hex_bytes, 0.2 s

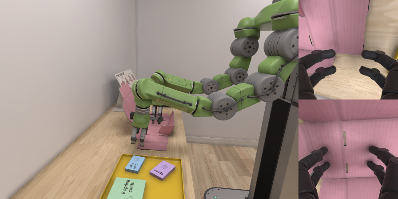R 53 401 1025, -2 100 0, -14 -1 -99, 83, tips 19 -49 146, 18 50 146, -18 50 147, -18 -50 146. L -39 381 721, -9 97 24, -15 23 -96, 46, tips 18 31 131, 18 -31 130, -18 -31 131, -18 31 130. Base. Camera 418, 0 26 96, 100 -1 0

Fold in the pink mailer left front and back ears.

7FB8028038008008004A080080080080080080080080080080080080063286A83B77A8197F8A2C800800800800800800800800800800800800800800800
